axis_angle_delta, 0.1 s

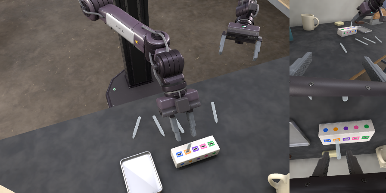R 681 -45 102, 68 0 -73, 0 100 0, 36. L 443 267 104, 77 -59 -24, -60 -80 1, 110. Camera 955 -217 705, -59 14 -80, 30 95 -6

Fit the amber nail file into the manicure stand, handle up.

right position: -1.9 0.0 2.7; rotation: 0.14 -0.64 -0.76 0.1
left position: 0.0 0.0 0.0; rotation: 0.81 -0.57 0.16 0.1
